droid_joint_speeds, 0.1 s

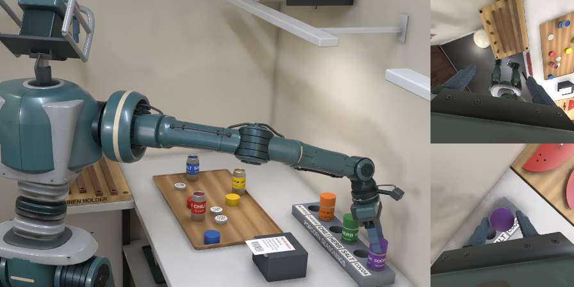R joints 76 98 -104 45 -84 58 -134, 162 -860 105, -5 -34 -94, -100 10 1, 58. L joints 156 23 -124 81 -34 102 -135, 393 140 517, 0 0 -100, 0 -100 0, 110. Torso joints 459. Base. Camera -1436 -773 933, 91 21 -35, 23 -97 4

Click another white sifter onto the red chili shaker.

[0.04, 0.05, 0.18, 0.02, -0.09, 0.16, -0.04, 0.47, 0.00, 0.00, 0.00, 0.00, 0.00, 0.00, 0.00, 0.00, 0.001, 0.000, 0.000, 0.00]
